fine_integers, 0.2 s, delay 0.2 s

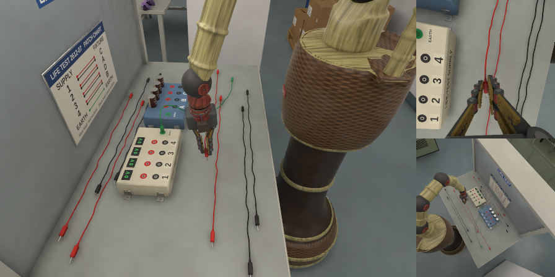R 486 229 88, -8 -10 -99, -98 -18 9, 11. Base. Camera 435 872 730, 5 -73 -68, -100 -7 0
48588,22895,8807,23231,-19220,74,1082,0,0,0

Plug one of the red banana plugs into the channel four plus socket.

50743,21959,12131,23090,-15825,2469,0,-3,1,0
